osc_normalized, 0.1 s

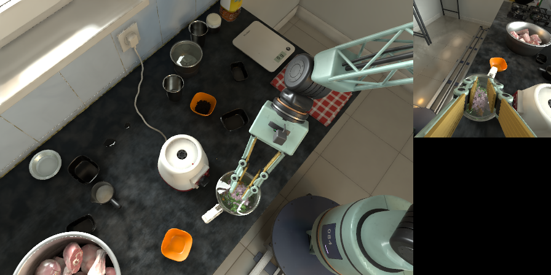R 521 -143 191, 39 60 -69, 84 -54 1, 25. Base. Camera 654 7 966, -5 -36 -93, -100 3 4

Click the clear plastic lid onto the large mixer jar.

[0.000, 0.000, -0.002, 0.000, 0.000, 0.000, 0.88, 0.000, 0.000, 0.000]
